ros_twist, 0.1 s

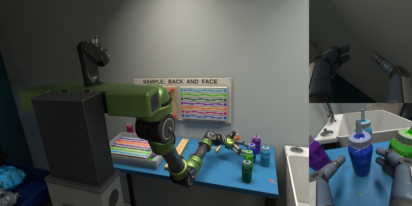R 638 -545 68, -13 -94 -32, -99 13 3, 65, tips 0 -42 145, 12 40 146, -12 41 147. L 757 465 750, 80 29 53, 50 18 -85, 46, tips 0 32 145, 12 -31 146, -12 -31 147. Base. Camera -678 -573 805, 87 39 -30, 38 -92 -10

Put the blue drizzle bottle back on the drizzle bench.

right_twist: {linear: {x: 0.023, y: 0.183, z: 0.082}, angular: {x: 0.00, y: 0.00, z: 0.00}}
right_gripper: {position: 0.066}
right_thumb: {thumb_x: 0.000, thumb_y: 0.000, thumb_z: 0.000}
right_index: {index_x: 0.000, index_y: 0.000, index_z: 0.000}
right_middle: {middle_x: 0.000, middle_y: 0.000, middle_z: 0.000}
left_twist: {linear: {x: 0.000, y: 0.000, z: 0.000}, angular: {x: 0.00, y: 0.00, z: 0.00}}
left_gripper: {position: 0.046}
left_thumb: {thumb_x: 0.000, thumb_y: 0.000, thumb_z: 0.000}
left_index: {index_x: 0.000, index_y: 0.000, index_z: 0.000}
left_middle: {middle_x: 0.000, middle_y: 0.000, middle_z: 0.000}
cmd_vel: {linear: {x: 0.000, y: 0.000}, angular: {z: 0.00}}
